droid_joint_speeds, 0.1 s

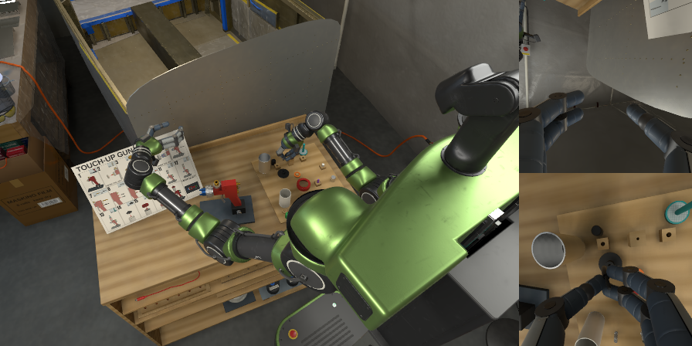R joints -3 18 93 42 -86 110, 630 -104 1011, 20 8 -98, -23 -97 -13, 0, tips 0 -8 145, 12 10 147, -12 3 145. L joints 23 38 70 67 -53 -154, 792 284 1248, 42 -90 -11, 91 42 -4, 51, tips 0 34 145, 12 -33 146, -12 -34 146. Torso joints 736. Base. Camera -84 457 2066, 52 -32 -79, -53 -85 -1

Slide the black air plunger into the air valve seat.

[0.05, -0.15, 0.15, 0.38, -0.21, -1.13, 1.00, 0.000, 0.000, 0.000, 0.000, 0.000, 0.000, 0.000, 0.000, 0.000, 0.00, 0.00, 0.00, 0.00, 0.00, 0.00, 0.60, 0.000, 0.000, 0.000, 0.000, 0.000, 0.000, 0.000, 0.000, 0.000, 0.000, 0.000, 0.000, 0.00]
